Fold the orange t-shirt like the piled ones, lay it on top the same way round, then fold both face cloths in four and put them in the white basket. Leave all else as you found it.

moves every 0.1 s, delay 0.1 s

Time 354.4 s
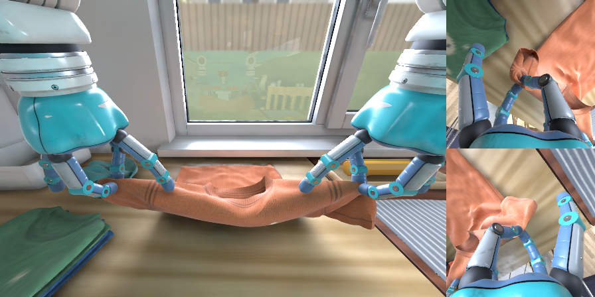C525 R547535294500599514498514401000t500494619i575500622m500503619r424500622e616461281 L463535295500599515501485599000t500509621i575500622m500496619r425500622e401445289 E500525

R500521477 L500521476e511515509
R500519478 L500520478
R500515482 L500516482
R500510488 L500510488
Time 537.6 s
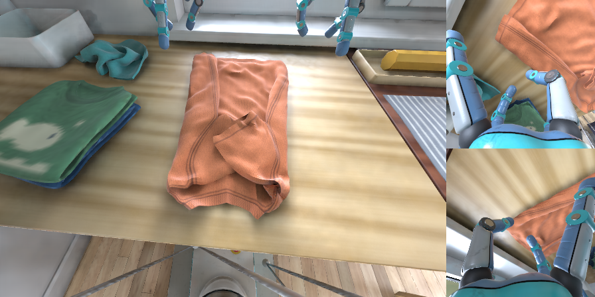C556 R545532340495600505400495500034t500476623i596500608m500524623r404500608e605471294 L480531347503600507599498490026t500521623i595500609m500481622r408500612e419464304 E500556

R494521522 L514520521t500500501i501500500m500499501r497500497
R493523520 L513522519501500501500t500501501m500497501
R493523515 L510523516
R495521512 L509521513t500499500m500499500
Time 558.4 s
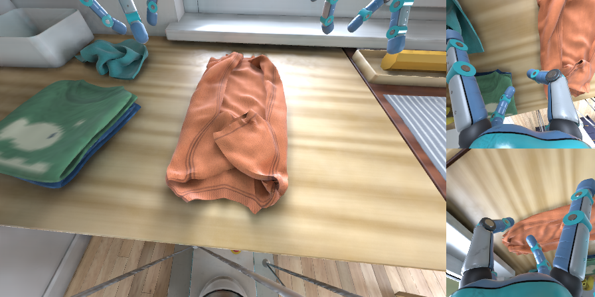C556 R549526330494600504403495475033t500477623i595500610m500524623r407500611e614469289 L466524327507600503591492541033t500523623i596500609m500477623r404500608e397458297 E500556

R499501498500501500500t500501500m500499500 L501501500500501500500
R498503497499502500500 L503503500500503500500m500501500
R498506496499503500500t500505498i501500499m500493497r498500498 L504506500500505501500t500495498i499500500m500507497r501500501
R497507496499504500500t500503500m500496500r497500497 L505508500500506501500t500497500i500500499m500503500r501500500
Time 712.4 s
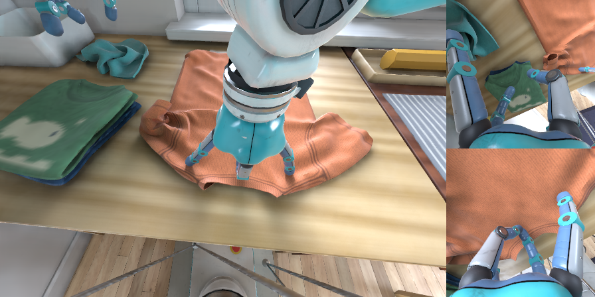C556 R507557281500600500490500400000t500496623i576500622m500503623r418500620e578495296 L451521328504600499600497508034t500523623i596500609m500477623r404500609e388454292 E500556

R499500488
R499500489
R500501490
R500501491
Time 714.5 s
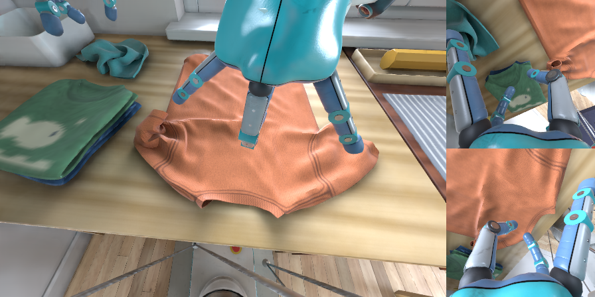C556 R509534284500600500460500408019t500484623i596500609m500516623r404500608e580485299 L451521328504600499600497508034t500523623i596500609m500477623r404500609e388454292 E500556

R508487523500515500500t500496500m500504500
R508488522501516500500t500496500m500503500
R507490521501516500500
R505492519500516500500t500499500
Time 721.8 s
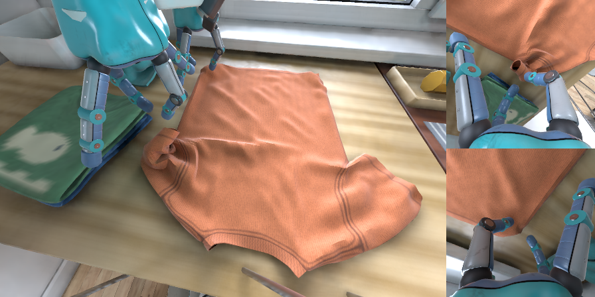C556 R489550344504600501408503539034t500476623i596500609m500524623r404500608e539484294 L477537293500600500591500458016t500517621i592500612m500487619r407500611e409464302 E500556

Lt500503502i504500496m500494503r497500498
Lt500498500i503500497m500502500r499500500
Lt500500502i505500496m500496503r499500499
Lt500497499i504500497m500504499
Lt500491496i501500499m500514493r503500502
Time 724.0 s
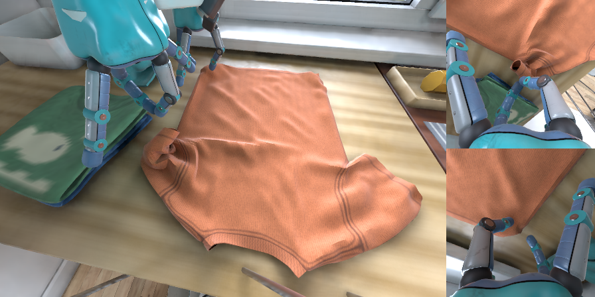C556 R489550344504600501408503539034t500476623i596500609m500524623r404500608e539484294 L477537293500600500591500458000t500506621i594500610m500496619r407500611e409464302 E500556

Lt500504502i502500499m500495503r497500497
Lt500501501i501500499m500499501r498500498
Lt500499501i504500497m500499502r495500496
Lt500497501m500502502
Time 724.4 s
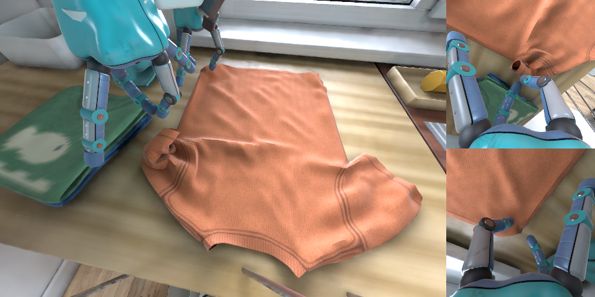C556 R489550344504600501408503539034t500476623i596500609m500524623r404500608e539484294 L477537293500600500591500458002t500509622i594500610m500493622r406500611e409464302 E500556

Lt500497501m500502501
Lt500496500m500504500
Lt500493496i499500501m500511494r501500501
Lt500486491i496500503m500520486r504500503
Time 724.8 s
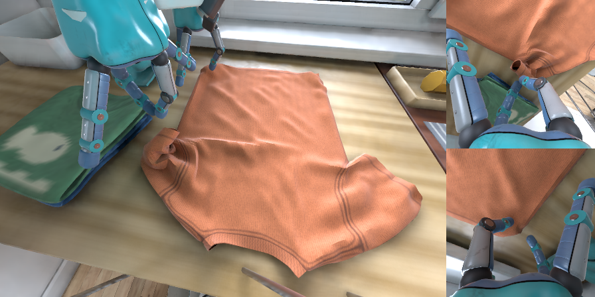C556 R489550344504600501408503539034t500476623i596500609m500524623r404500608e539484294 L477537293500600500591500458000t500505624i596500609m500494624r404500608e409464302 E500556

Li493500505m500520487r506500505
Lt500494497i495500504m500509495r505500504
Lt500498499i495500504m500504498r505500504
Li494500504r505500504
Lt500498498m500504497r504500503
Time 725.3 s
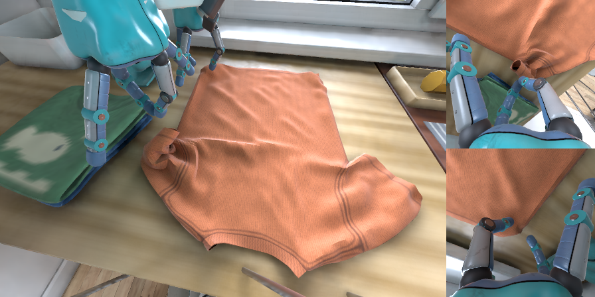C556 R489550344504600501408503539034t500476623i596500609m500524623r404500608e539484294 L477537293500600500591500458000t500505623i590500614m500495623r410500613e409464302 E500556

Li497500502r501500501
Lr499500499
Li501500500
R500499499 Lm500504498r498500498
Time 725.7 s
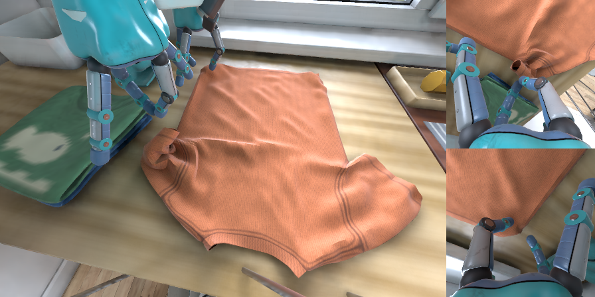C556 R489550344504600501408503539034t500476623i596500609m500524623r404500608e539484294 L477537293500600500591500458000t500505623i585500617m500495623r412500616e409464302 E500556

R500500499
R500501499 Li502500498
Li503500498
R500500499 Li502500498
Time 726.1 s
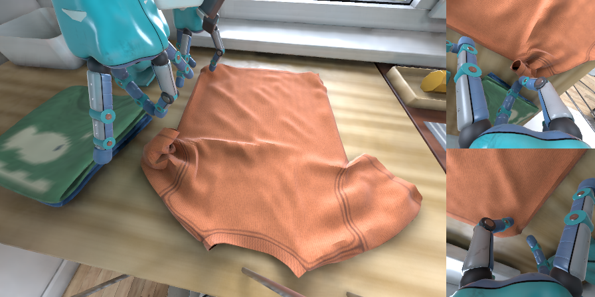C556 R489550344504600501408503539034t500476623i596500609m500524623r404500608e539484294 L477537293500600500591500458000t500505623i587500616m500495623r414500617e409464302 E500556

R501501500 Li500500499
Li500500499
R500499499 Li499500501
Li499500501
R500499499 Lm500504498
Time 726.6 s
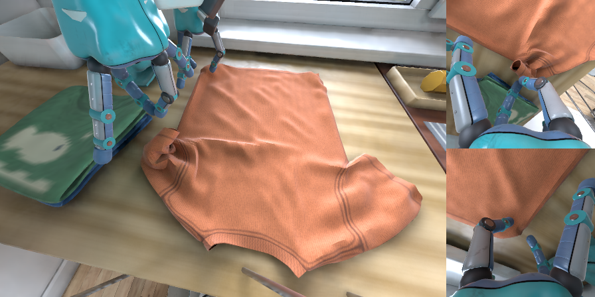C556 R489551344504600501408503539034t500476623i596500609m500524623r404500608e539485294 L477537293500600500591500458000t500505623i588500615m500495623r414500617e409464302 E500556

Rt500501500m500499500
Rt500504499m500496499r501500501
R501500499t500508497i498500501m500490496r504500503 Lt500498499
R502500499t500503499i500500499m500496499r501500500
R502500499t500507497i499500501m500489496r502500502
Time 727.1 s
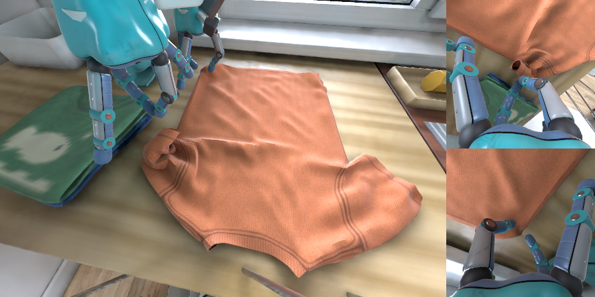C556 R489551344504600501408503539023t500482622i594500610m500518621r406500610e539485294 L477537293500600500591500458000t500505623i587500616m500495623r414500617e409464302 E500556

R502500498t500498501i502500498m500502501r497500498
R501500498t500504499i499500501m500494498r501500501
R501499499t500499502i500500499m500503503r499500499
R501499499t500501500i501500499m500498500r500500499
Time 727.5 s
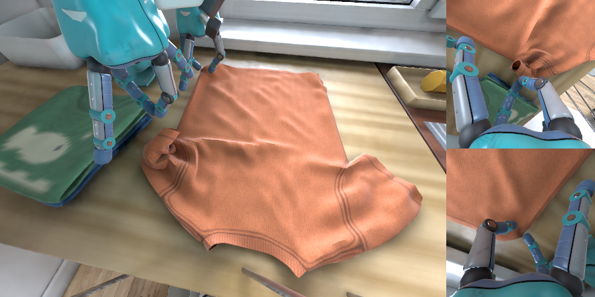C556 R490552343504600501408503539016t500484621i593500611m500514620r405500610e540486294 L477537293500600500591500458000t500505623i586500616m500495623r414500617e409464302 E500556

Rt500506497i501500500m500491496r504500503
R502498499t500500501i504500497m500499500r499500499
R502498499t500503499i502500498m500495498r501500501
Rt500498503i503500497m500503504r497500498
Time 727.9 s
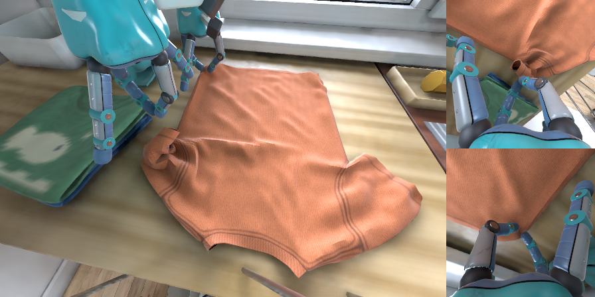C556 R490552343504600501408503539011t500486621i594500610m500511620r406500610e541486294 L477537293500600500591500458000t500505623i586500616m500495623r414500617e409464302 E500556

R501499498t500502502m500501503
R502498498m500501503
Rt500502500m500499500
R501499499t500506497i498500502m500491496r501500501
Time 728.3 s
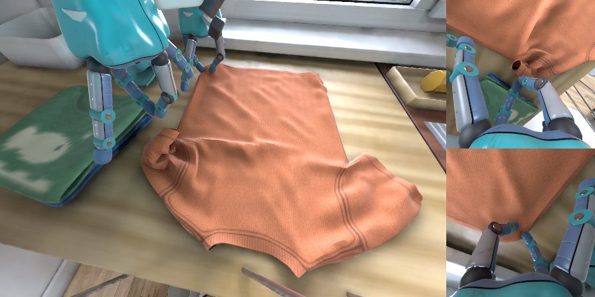C556 R491552343504600501408503539011t500487623i596500608m500512623r404500608e543486295 L477537293500600500591500458000t500505623i586500616m500495623r414500617e409464302 E500556

Rt500504500i501500500m500497500r501500500
R501499499t500505497i499500501m500493496
R502498498t500501501i500500499m500500502r499500499
Rt500503501m500498502
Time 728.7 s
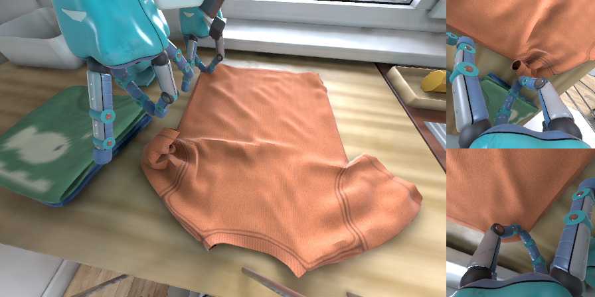C556 R491552343504600501408503539000t500493621i595500610m500506621r407500611e543486295 L477537293500600500591500458000t500505623i586500616m500495623r414500617e409464302 E500556

R501499499t500501502
Rt500504501m500496501
R500500499t500504498i503500497m500493496
R500500499t500512493i501500499m500483489r501500501
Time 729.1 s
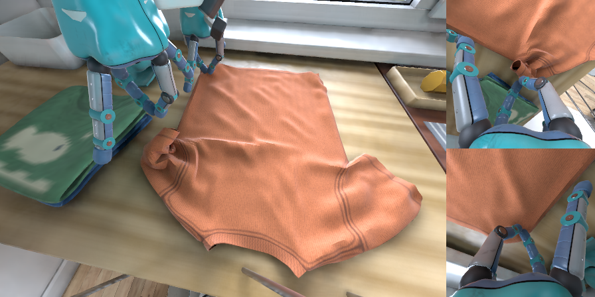C556 R492552343504600501408503539000t500494624i593500612m500506624r405500610e544487295 L477537293500600500591500458000t500505623i586500616m500495623r414500616e409464302 E500556

R500501499i496500503m500483489r506500505 Lm500503498
R500501499t500504498i494500504m500494497r507500506
Rt500503498i498500502r505500504
Ri502500499m500495497r501500501 Lt500498498
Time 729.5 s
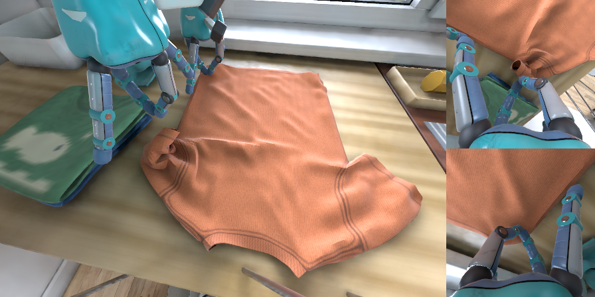C556 R492553343504600501408503539000t500495623i586500617m500505623r411500614e544487295 L477537293500600500591500458000t500505623i586500616m500495623r414500616e409464302 E500556

Rt500503498i505500497
Rr499500499
Rr499500499 Lt500498499
Ri502500498 L500501499
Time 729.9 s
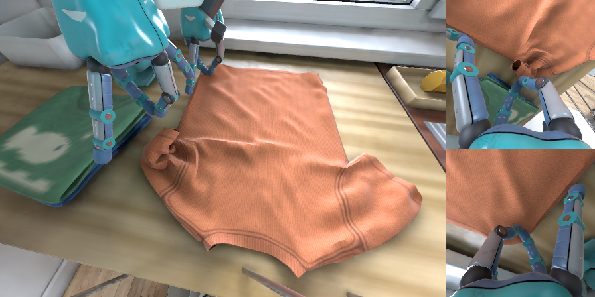C556 R492553343504600501408503539000t500495623i588500615m500505623r411500615e544487295 L477537293500600500591500458000t500506622i586500616m500495622r414500616e409464302 E500556

Rt500503498r498500498 L499504498
R501498500m500495497 L498507498
L497509497m500504498
R500497500r496500497 L498508497
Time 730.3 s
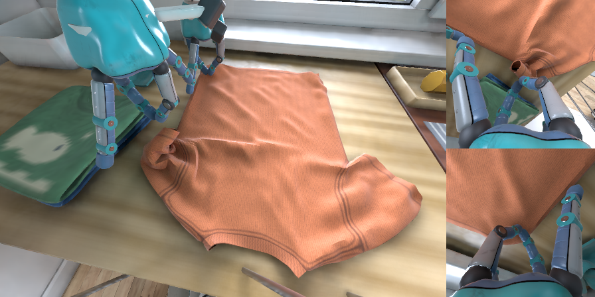C556 R492553343504600501408503539000t500495623i587500616m500504623r413500616e544487295 L477540292500600500591500458000t500506622i586500616m500495622r413500616e408465302 E500556

R500496500t500503498 L498504496500500499500
R502495499500499500500 L499499495500499499500
R503494499m500496497 L499496495500499499500
R504493499500499501500m500496498 L501491495500499499500
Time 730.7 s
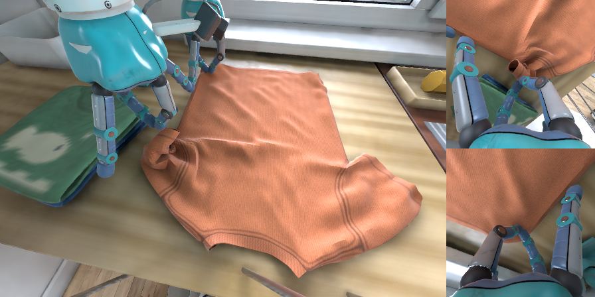C556 R492552343504600501408503538000t500494623i587500616m500504623r411500615e545487295 L476542291501600500591499459000t500506622i586500616m500495622r413500616e407467301 E500556

R505492499500498501500 L501487494500498498500
R507492498t500502499m500496498 L502484494
R506493498500499500500 L502482495500499499500
R505493499500499501500 L502483496
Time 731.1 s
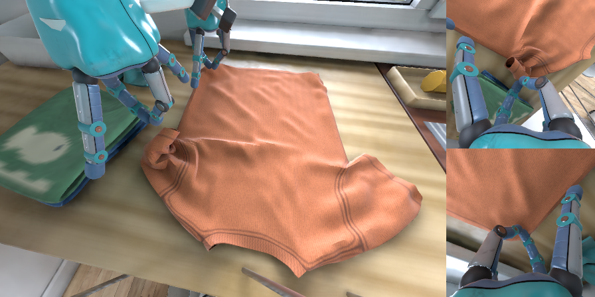C556 R495549343503600501407502536000t500494623i587500616m500505623r411500615e549486297 L477536289503600500592497460000t500506622i586500616m500495622r413500616e406465301 E500556

R503494498 L502486496
R502496499 L502490497
hold
R500498499 L500498499
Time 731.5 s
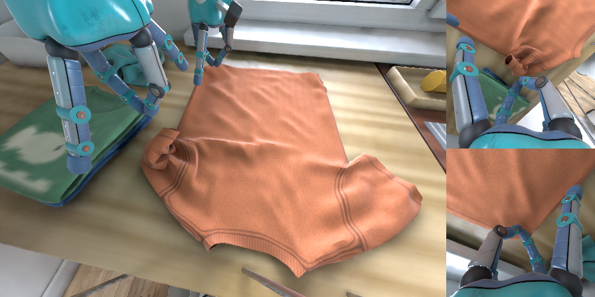C556 R496548343502600501407501536000t500494623i587500616m500505623r411500615e552486298 L477532288503600500592497461000t500506622i586500616m500495622r413500616e407462301 E500556

hold
Ri504500497r498500498
R499499499t500501499i506500495m500497498r497500498 L500499500t500499499i501500499m500502498r494500495
R497499499t500499499m500501499 L500501501t500501500i505500497m500499500r494500496
R495500499t500493500i505500496m500508500r497500498 L500502502t500507501i508500494m500492501r496500497
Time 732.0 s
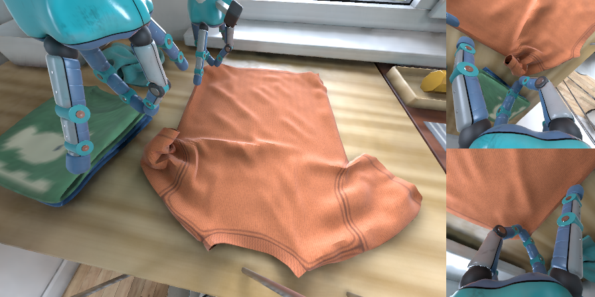C556 R496548342502600501407501536000t500494623i588500616m500505623r411500615e552486298 L477532288503600500592497461000t500506622i586500616m500495622r413500616e407462301 E500556

R494500499500501499500t500494501i509500492m500507501r497500497 L500503503i508500494m500493501r492500493
R493501498501501499500t500491501m500511501r497500497 L500505504500501501500t500511501m500488501r495500496
R491501498501501499500t500496500m500505501r495500495 L499506504t500506500m500493501r495500496
R491502498t500493500i506500495m500508500r495500496 L499507504500501501500t500508500i502500498m500491500
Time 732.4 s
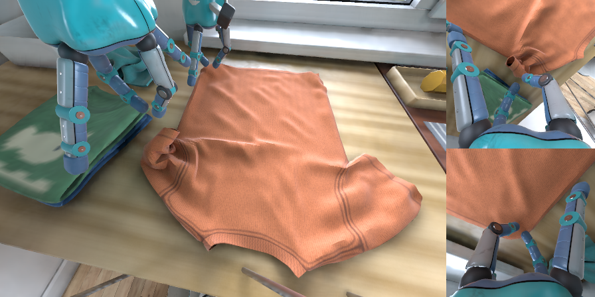C556 R493548342503600502407502536011t500487623i592500612m500512623r409500613e549486297 L477534289503600499592497460013t500514623i594500610m500488623r406500611e407463301 E500556

R491502498501501500500t500497500i503500497m500503500 L499507504
R493502499501501499500t500492500i503500497m500508500 L500507503501501501500t500508500m500491500
R495502499501501499500t500497500m500504500 L501507503i502500498m500494500
R496502499t500495500i503500497m500506500 L500507502500501501500t500507500m500492500
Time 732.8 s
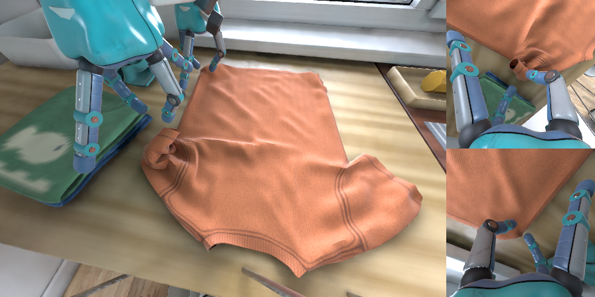C556 R490550342504600502407503538024t500481623i594500611m500518623r403500608e543486295 L477537291501600500591499459030t500522623i594500610m500479623r404500609e407465301 E500556

R498502499t500498500m500503500 L500507501t500504500m500495500
R499502499 L500507500
R499502499m500501500 L500507500
R499502499 L501507500
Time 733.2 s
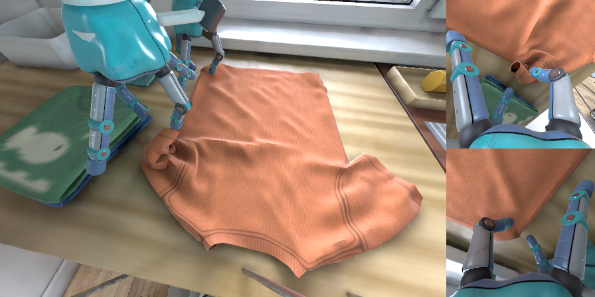C556 R489551342504600503408503538033t500476623i594500611m500523623r404500608e541486294 L477541292500600499591500458043t500528623i594500610m500472623r404500609e408467301 E500556

R500503499 L501507500
R500503499 L500508500
R499502499 L500508501
R499503499 L500508500
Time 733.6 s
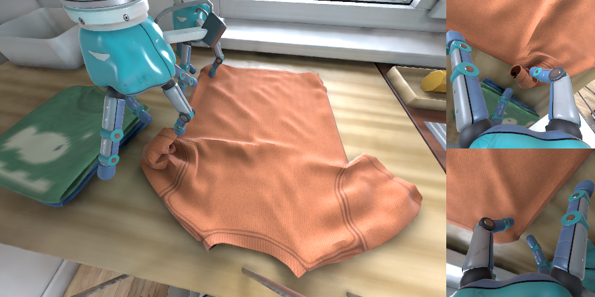C556 R488553342504600503408503538033t500476623i594500611m500524623r404500608e541487294 L477545293500600500591500459044t500528623i595500610m500472623r404500609e409470301 E500556

R499503499 L500508500
R500503499 L500508500
R500503499 L500508500
R500503499 L500507499
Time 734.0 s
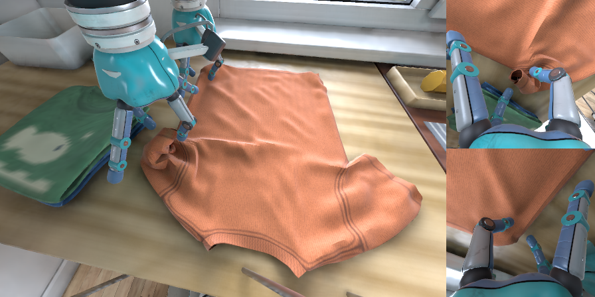C556 R488555342504600503408503538033t500476623i594500611m500524623r404500608e539488293 L477549293500600500591499459044t500528623i595500610m500472623r404500609e409472301 E500556

R500502499 L500506499
R500501499 L500505499e502502500
R500501499 L500504499e502499501
Le501501500
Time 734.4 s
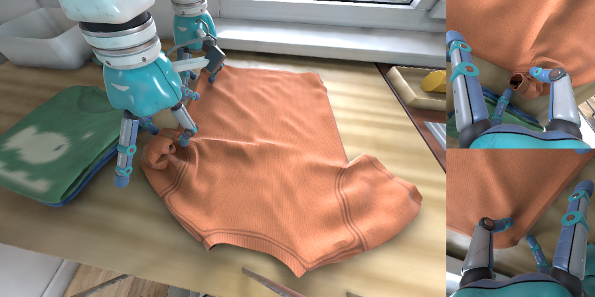C556 R488557341504600503408503538033t500476623i594500611m500524623r404500608e539488293 L477552293500600499591500459044t500528623i595500610m500472623r404500609e410474301 E500556

hold
L500499500
hold
L500499499t500499500i502500498m500501500
Lt500497499m500504499
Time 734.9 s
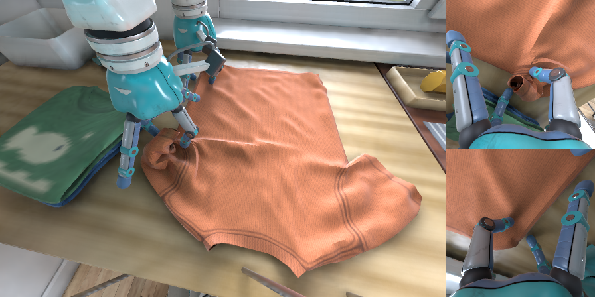C556 R488557341504600503408503538033t500476623i594500611m500524623r404500608e538488292 L477553293500600500591500459044t500528623i595500610m500472623r404500609e410475301 E500556

Lt500491497i499500500m500513496r502500502
Lt500497499i502500498m500505498r501500500
Lt500493498i499500500m500510496r502500502
Lt500489496i498500501m500515494r504500503
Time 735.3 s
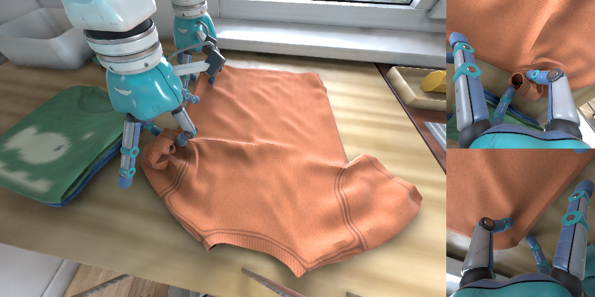C556 R488557341504600503408503538033t500476623i594500611m500524623r404500609e538488292 L477553293500600500591499459030t500523621i593500612m500480621r406500610e410475301 E500556

Lt500486494i496500503m500519491r505500504
Lt500503502i506500495m500496503r497500497
Lt500501502i506500495m500498503r499500499
Lt500500502i502500498m500499503r503500502
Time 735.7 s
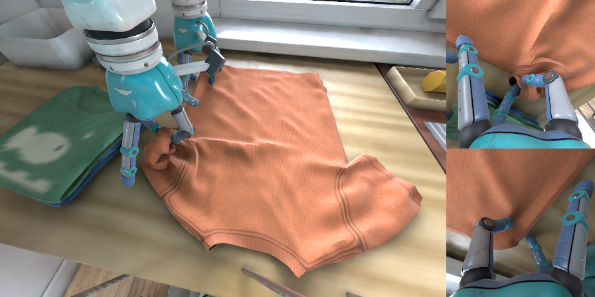C556 R488557341504600503408503538033t500476623i594500611m500524623r404500608e538488292 L477553293500600500591499459012t500515619i590500614m500490618r408500612e410475301 E500556

Lt500498500i496500503m500502500r505500504
Lt500493498i495500504m500509496r505500504
Lt500496499i494500504m500505498r506500504
Lt500495499i494500504m500506498r506500504
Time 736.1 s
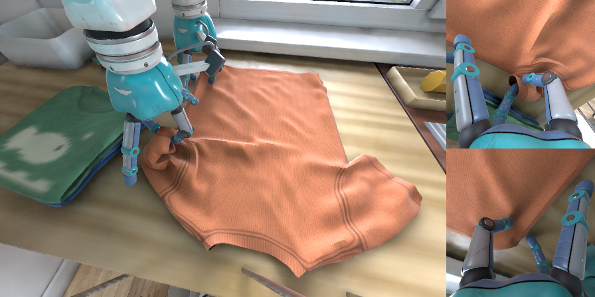C556 R488557341504600503408503538033t500476623i594500611m500524623r404500609e539488292 L477553293500600500591499459004t500511619i589500615m500493617r412500615e410475301 E500556

Lt500498500m500502500r505500503
Lt500494497i496500502m500508496r504500502
Lt500491495m500511493r503500502
Lt500490494i496500502m500513492r504500502
Lt500489494i496500502
Li495500502m500513492r502500501
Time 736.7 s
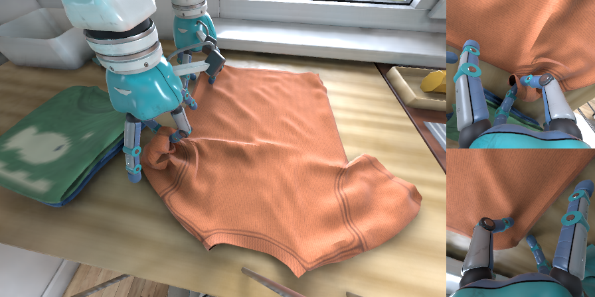C556 R488557341504600503408503538033t500476623i594500611m500524623r404500608e539488292 L477553293500600500591499459000t500508619i581500619m500496617r419500620e410475301 E500556

Lm500514491r502500501
Li497500501r502500501
Lt500488493
Lm500515490
Lr501500500
hold
Lr501500500
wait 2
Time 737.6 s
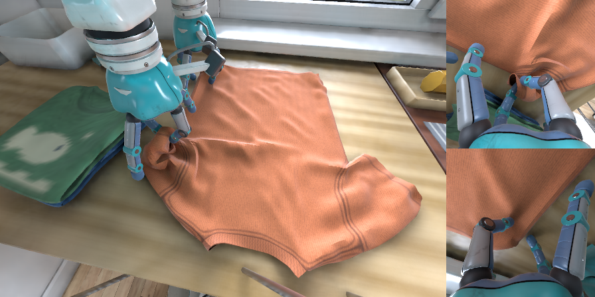C556 R488557341504600503408503538033t500476623i594500611m500524623r404500609e539488292 L477553293500600500591499459000t500508620i575500622m500496618r425500622e410475301 E500556

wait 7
R500499500
R500500500
R500501499
R500501499
R500501499
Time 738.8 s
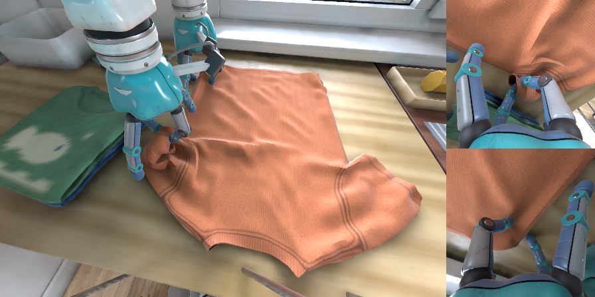C556 R488558342504600503408503538033t500476623i594500611m500524623r404500608e538489292 L477553293500600500591499459000t500508620i575500622m500496618r425500622e410475301 E500556

hold
hold
hold
Rt500500501
Rm500501501
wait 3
Rt500503499i502500498m500496499
R501501499t500507498i501500499m500491497r502500502
Rt500511495i498500501m500485493r504500504
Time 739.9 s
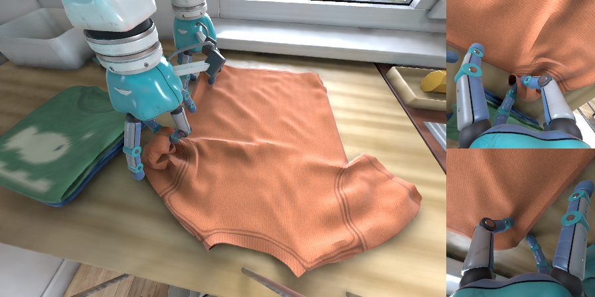C556 R488558342505600503408503538031t500478623i593500611m500522623r404500609e538488292 L477553293500600500591499459000t500508620i575500622m500496618r425500622e410475301 E500556

R502500499t500515493i497500503m500479489r506500505
R502500498t500514493i496500503m500481489r506500505
Ri497500502m500488494r505500504
R501500499t500507497i497500502m500492496r505500504
